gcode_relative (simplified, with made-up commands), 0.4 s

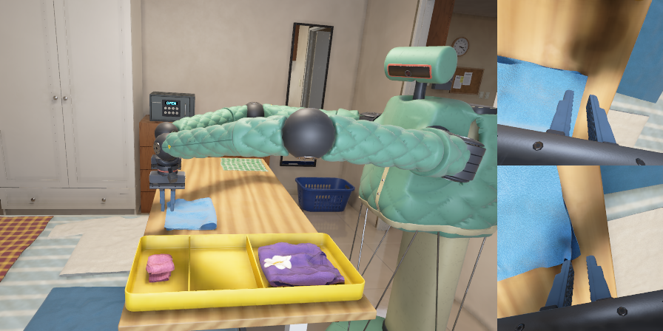R 948 -183 77, 0 1 -100, 100 1 0, 19. L 930 32 79, 0 0 -100, 100 1 0, 19. Base. Camera 862 1107 546, -17 -95 -28, -98 16 7

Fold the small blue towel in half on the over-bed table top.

T1 G91 G1 X-0.9 Y-1.1 Z0.2
T2 G91 G1 X-0.5 Y1.9 Z-0.6
